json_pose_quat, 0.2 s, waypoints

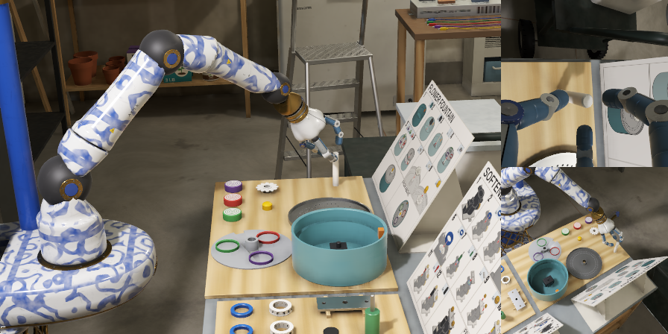R 671 327 112, 56 30 -77, 75 -57 32, 40, tips 0 -27 147, 25 15 146, -24 14 146. Base. Camera 375 -1635 879, 4 93 -38, 100 -7 -5
{"arm": {"position": [0.671, 0.327, 0.112], "rotation": [0.005, 0.821, 0.461, 0.336], "gripper": 0.040, "thumb": [0.000, -0.027, 0.147], "index": [0.025, 0.015, 0.146], "middle": [-0.024, 0.014, 0.146]}, "base": [0.000, 0.000, 0.000]}

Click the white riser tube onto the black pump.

{"arm": {"position": [0.682, 0.332, 0.093], "rotation": [0.005, 0.821, 0.461, 0.338], "gripper": 0.032, "thumb": [0.000, -0.021, 0.147], "index": [0.021, 0.013, 0.146], "middle": [-0.021, 0.012, 0.146]}}
